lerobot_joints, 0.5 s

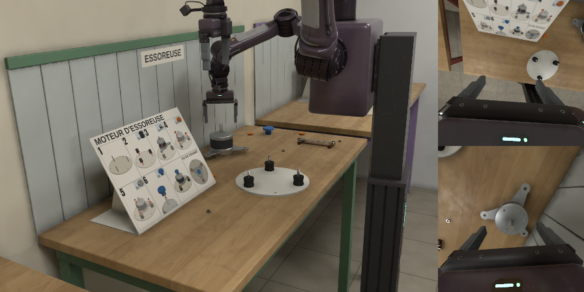R joints 107 26 -124 77 -67 20 28, 573 -191 148, 0 0 -100, 92 39 0, 110. L joints 10 147 19 120 -76 62 133, 343 295 452, 0 0 -100, 0 -100 0, 110. Torso joints 797. Base. Camera -227 1443 619, 42 -85 -31, -90 -44 -3
{"right_j1.pos": 106.7, "right_j2.pos": 26.3, "right_j3.pos": -124.1, "right_j4.pos": 77.4, "right_j5.pos": -66.7, "right_j6.pos": 20.2, "right_j7.pos": 27.9, "right_grip.pos": 100, "left_j1.pos": 10.3, "left_j2.pos": 146.5, "left_j3.pos": 19.1, "left_j4.pos": 119.9, "left_j5.pos": -76.4, "left_j6.pos": 62.0, "left_j7.pos": 133.0, "left_grip.pos": 100, "t1.pos": 797.2, "forward.pos": 0.0, "left.pos": 0.0, "turn_left.pos": 0.0}

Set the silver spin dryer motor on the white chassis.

{"right_j1.pos": 100.6, "right_j2.pos": 25.4, "right_j3.pos": -124.7, "right_j4.pos": 74.2, "right_j5.pos": -63.2, "right_j6.pos": 16.7, "right_j7.pos": 29.8, "right_grip.pos": 100, "left_j1.pos": 10.3, "left_j2.pos": 146.5, "left_j3.pos": 19.1, "left_j4.pos": 120.0, "left_j5.pos": -76.4, "left_j6.pos": 62.0, "left_j7.pos": 133.0, "left_grip.pos": 100, "t1.pos": 797.2, "forward.pos": -0.2, "left.pos": 0.1, "turn_left.pos": 0.0}
